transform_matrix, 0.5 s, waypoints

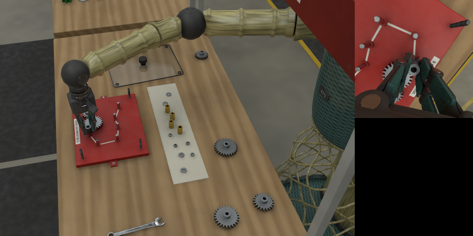R 990 -151 68, -1 1 -100, 98 20 -1, 19. Base. Camera 904 879 1090, -16 -69 -71, -98 22 0
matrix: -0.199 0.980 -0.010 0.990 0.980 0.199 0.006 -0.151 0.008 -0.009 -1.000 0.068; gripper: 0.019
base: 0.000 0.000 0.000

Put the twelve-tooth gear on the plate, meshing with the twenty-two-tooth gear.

matrix: -0.199 0.980 -0.009 0.990 0.980 0.199 0.007 -0.152 0.009 -0.007 -1.000 0.058; gripper: 0.012
